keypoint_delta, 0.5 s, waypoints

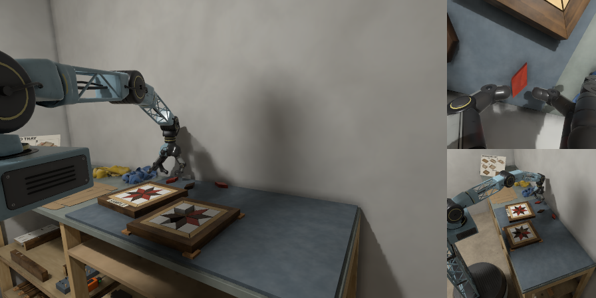R -303 362 1345, -4 100 1, -96 -4 29, 38, tips 0 -32 158, 30 122 159, 0 30 160, -30 122 159. Base. Camera 420, -1 17 98, 100 4 0

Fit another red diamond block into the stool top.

R502526497497499504503500493t500502500i500503498m500498500r500503497 B500500500
